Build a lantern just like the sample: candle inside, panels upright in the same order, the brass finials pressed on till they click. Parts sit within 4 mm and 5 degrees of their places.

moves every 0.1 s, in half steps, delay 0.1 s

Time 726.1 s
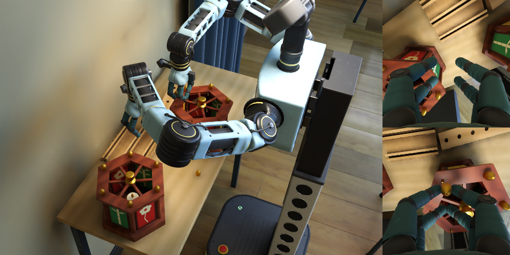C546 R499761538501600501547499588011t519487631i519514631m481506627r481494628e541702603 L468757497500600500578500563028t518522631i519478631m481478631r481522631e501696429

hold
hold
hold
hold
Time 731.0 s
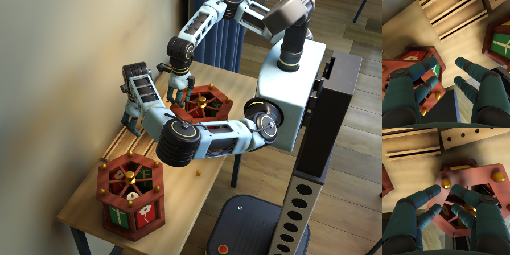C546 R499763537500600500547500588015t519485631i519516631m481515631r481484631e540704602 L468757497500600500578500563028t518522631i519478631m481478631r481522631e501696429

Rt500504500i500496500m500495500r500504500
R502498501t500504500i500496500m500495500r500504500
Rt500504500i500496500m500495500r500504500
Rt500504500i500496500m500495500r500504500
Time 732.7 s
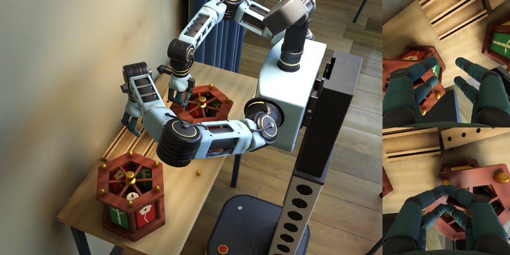C546 R499765537499600500548500588000t519496629i519505630m481505631r481493631e540705602 L468757497500600500578500563028t518522631i519478631m481478631r481522631e501696429

Rt500504500i500493498m500490496r500509497
hold
hold
R502486504500500497500t500502500i500496499m500495498r500505498
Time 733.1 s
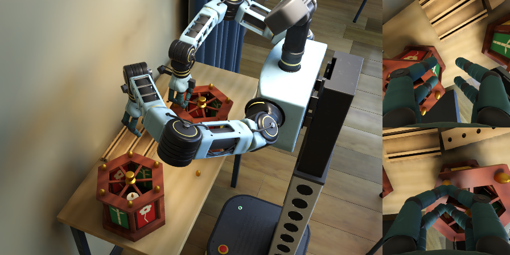C546 R499766537498600501548500588000t519497629i519506630m481504632r481493631e540705602 L468757497500600500578500563028t518522631i519478631m481478631r481522631e501696429

R503450510500498500500t500499500i500499500m500500499r500500499
R500428534500494500500t500497500i500502500m500502500r500498500
R502422563500486500500t500491500i500509500m500512500r500492500
R505450601500476500500t500485500i500514500m500517499r500487499
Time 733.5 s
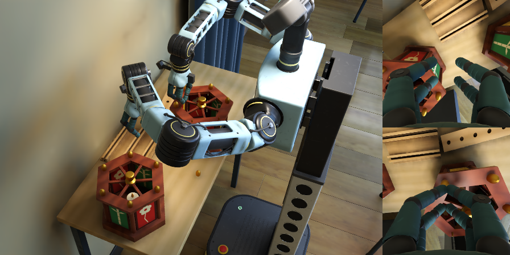C546 R498760540498600501546500589000t519494630i519508630m481506632r481491632e541703603 L467757497500600500578500563028t518522631i519478631m481478631r481522631e501696429

R504484630498466499500t500486501
R498516648498456499500i500509501r500492500e562524593
R497536654501450498500t500496501m500504500r500496500e564530587
R497550654501444498500m500501500
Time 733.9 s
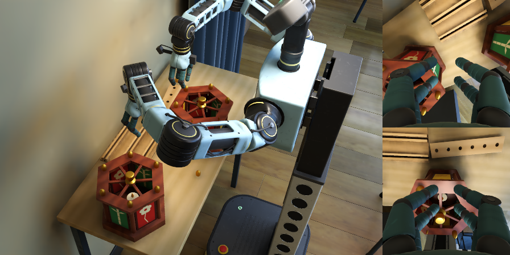C546 R498757558498600499530501595024t519480631i519520631m481522631r481479631e548703615 L468757497500600500578500563028t518522631i519478631m481478631r481522631e501696429

R499558651503442500500t500499500i500501500
R500564649501440498500
R501568648503440500500
R500572646503440500500
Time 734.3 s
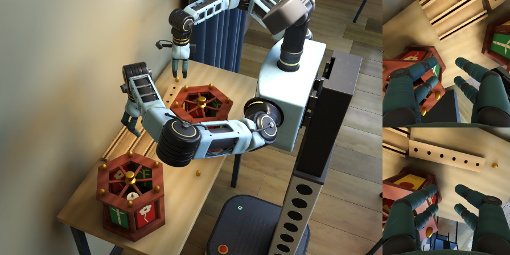C546 R498765581499600499500501600027t519478631i519522631m481522631r481478631e559709627 L468757497500600500578500563028t518522631i519478631m481478631r481522631e501696429

R499576644503442500500
R499580641503446500500
R499584636503450500500
R500592632503456500500
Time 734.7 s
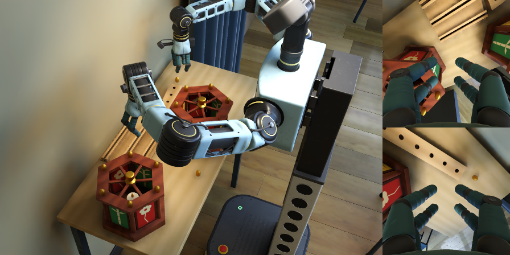C546 R497777603500600499471501596027t519478631i519522631m481522631r481478631e567716633 L468757498500600500578500563028t518522631i519478631m481478631r481522631e501696429

R500600625502462501500e518536510
R499612612502470501500e505540503
R499618595502476501500e498540499
R500610566502484501500
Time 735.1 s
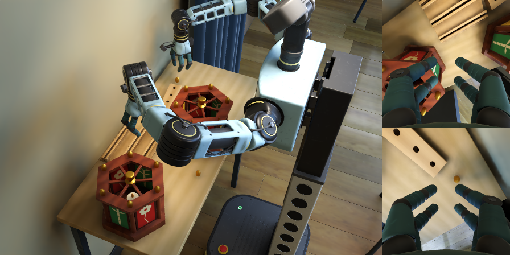C546 R497792622500600499453501588027t519478631i519522631m481522631r481478631e571722635 L468757498500600500578500563028t518522631i519478631m481478631r481522631e501696429

R501592540
R502558518
R501532506
hold
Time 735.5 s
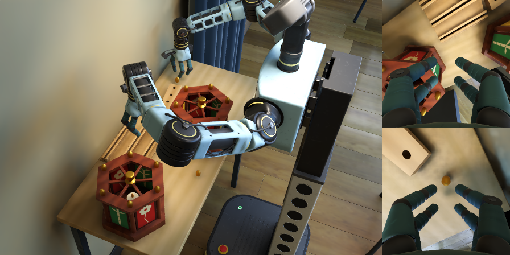C546 R497806629500600500448501585027t519478631i519522631m481522631r481478631e570727635 L468757498500600500578500563028t518522631i519478631m481478631r481522631e502697429

hold
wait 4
R502498497
hold
hold
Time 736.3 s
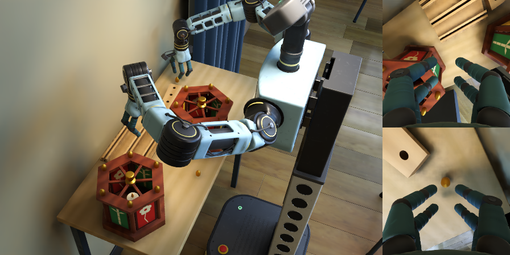C546 R497807629500600500448500585027t519478631i519522631m481522631r481478631e570728635 L468757498500600500578500563028t518522631i519478631m481478631r481522631e502697429

R501498498
hold
R501498498
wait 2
R501514498
R501528498
R502538497
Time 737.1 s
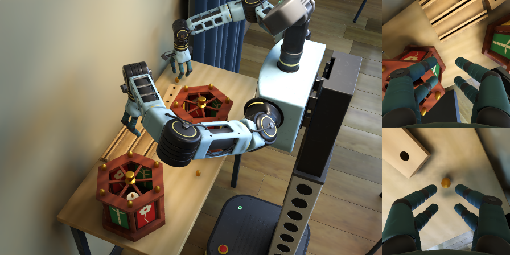C546 R497808628500600500448500585027t519478631i519522631m481522631r481478631e570728634 L468757498500600500578500563028t518522631i519478631m481478631r481522631e502697429

R504538498t500505500i500495500m500495500r500505500
R504530498
R503520500t500505500i500495500r500505500
R501510498t500505500i500495500m500495500r500505500
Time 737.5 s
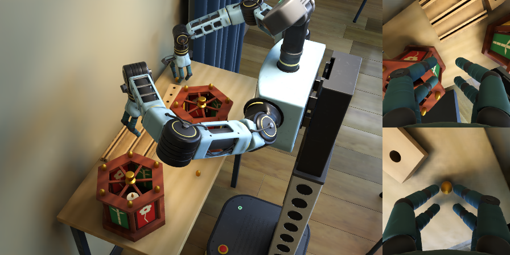C546 R497813628500600500448500585019t519482631i519518631m481519631r481482631e569730634 L468757498500600500578500563028t518522631i519478631m481478631r481522631e502697429

Rt500504500i500495500m500495500r500505500
Rt500501500i500498500m500499500r500501500
Rt500504498i500493497m500494498r500506498
Rt500507496i500486494m500489495r500511495
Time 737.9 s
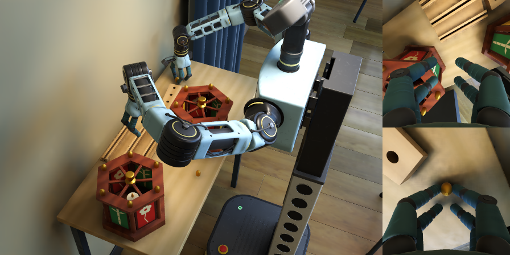C546 R497814628500600500448500585015t519485631i519516632m481515631r481486631e568731634 L468757498500600500578500563028t518522631i519478631m481478631r481522631e502697429

Rt500510496i500484493m500486494r500514494
R503496500m500490495
R503476500t500510497i500484494m500493497r500507497
R502450497
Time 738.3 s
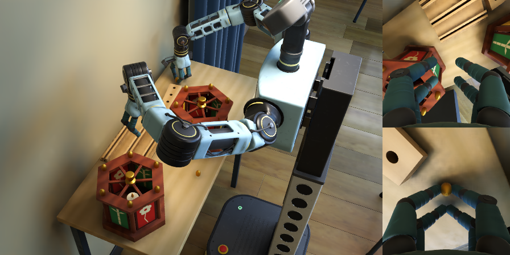C546 R497814628500600500448500585012t519486630i519514631m481506627r481494628e568731633 L468757498500600500578500563028t518522631i519478631m481478631r481522631e502697429

R502412490
R503382478
R508364461
R510360444
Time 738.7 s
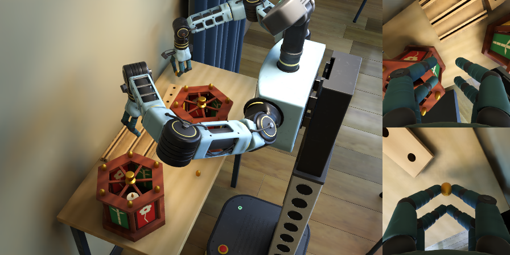C546 R497802626499600500448500585012t519486630i519514631m481506627r481494628e570727635 L468757498500600500578500563028t518522631i519478631m481478631r481522631e502697429

R515364423e506446502
R518374408
R521388390
R524400380
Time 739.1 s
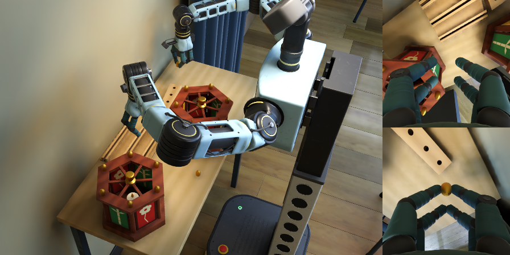C546 R499781615499600500448499585012t519486630i519514631m481506627r481494628e573719636 L468757498500600500578500563028t518522631i519478631m481478631r481522631e501696429

R524414368
R527424360
R528436353
R529446351e446464462
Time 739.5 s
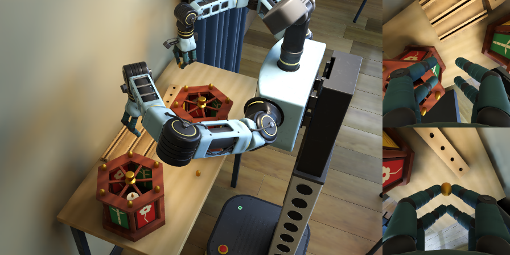C546 R502768596499600501448499585012t519486630i519514631m481506627r481494628e570714634 L468757498500600500578500563028t518522631i519478631m481478631r481522631e501696429

R529454347
R529460347
R531464345
R532468344
